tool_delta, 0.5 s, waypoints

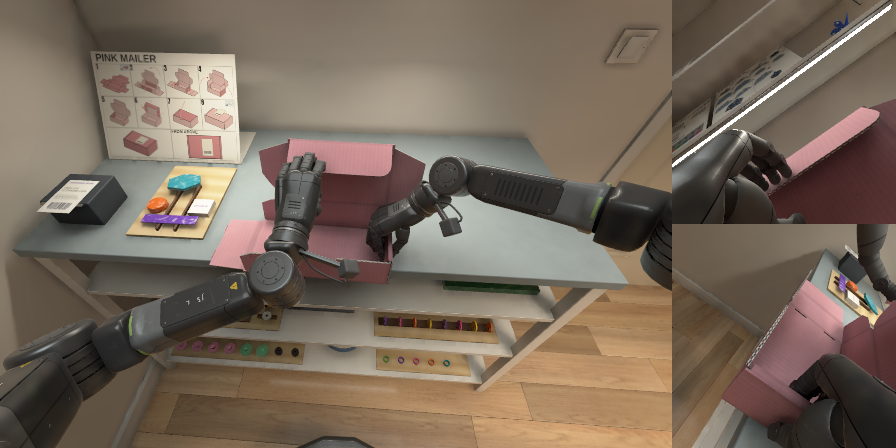R 109 523 410, 3 100 -4, -100 3 9, 3, tips 15 36 125, 21 53 126, 5 54 125, -13 53 122, -27 53 109. L -35 368 462, 15 43 89, -6 90 -42, 38, tips 15 -21 124, 21 -74 125, 4 -75 124, -13 -74 122, -27 -76 109. Base. Head 2 45. Camera 1409, 0 72 69, 100 0 0

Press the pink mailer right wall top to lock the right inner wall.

R500500506500500500497t507544474i498473487m500493498r501492496l501499500 L498477443463499499501t500502500i500499500m500502501r500499500l500498500 B500500500 E499499
